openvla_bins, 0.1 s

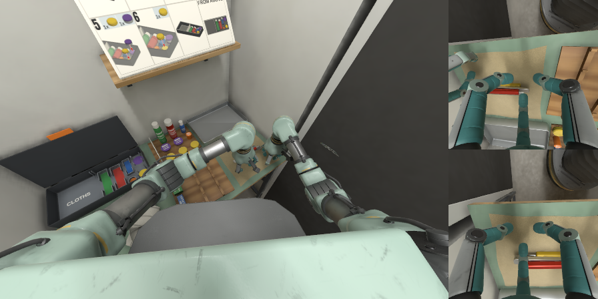R 232 45 806, 0 57 82, -100 5 -4, 40, tips 0 -28 146, 24 14 146, -24 14 146. L 91 69 724, 12 50 86, -50 78 -38, 39, tips 0 28 147, 24 -14 146, -24 -14 146. Base. Head -5 55. Camera 1532, 0 -57 -82

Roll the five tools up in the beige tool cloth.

128 128 128 128 128 128 72 128 128 128 128 128 128 128 128 128 128 133 130 125 123 128 71 128 128 128 128 128 128 128 128 128 128 128 128 128 128
